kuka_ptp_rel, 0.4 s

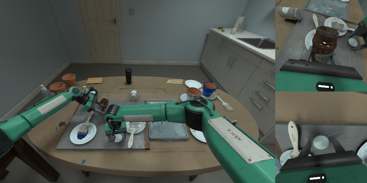R joints 76 -2 -103 76 -101 75 -113, 534 137 791, 0 0 -100, -24 97 0, 72. L joints 58 44 -65 69 113 -66 104, 700 254 852, 8 -72 -69, -99 -11 0, 57. Torso joints 642. Camera 143 6 1446, 79 3 -62, 4 -100 0

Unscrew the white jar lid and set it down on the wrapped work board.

R: PTP_REL {A1 3.47, A2 2.22, A3 1.79, A4 6.00, A5 0.59, A6 1.64, A7 3.03}
L: PTP_REL {A1 1.76, A2 0.34, A3 -1.90, A4 1.16, A5 -3.53, A6 -0.40, A7 3.07}
L: GRIP(47.0)
